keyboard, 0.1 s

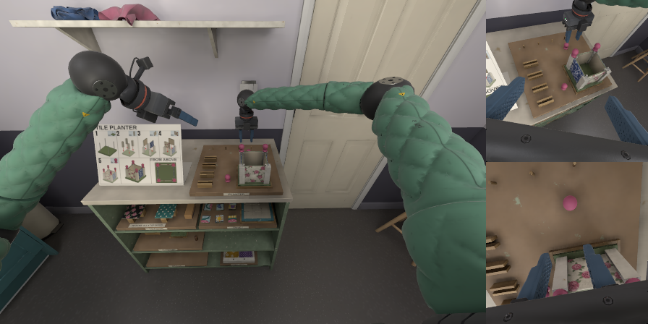R 18 460 792, 1 100 -1, 100 -1 6, 44. L -193 212 497, 42 66 62, 84 -2 -54, 110. Base. Camera 623, 0 61 79, 100 0 0

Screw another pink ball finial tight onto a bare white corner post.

R> d2 f6 w5 q4
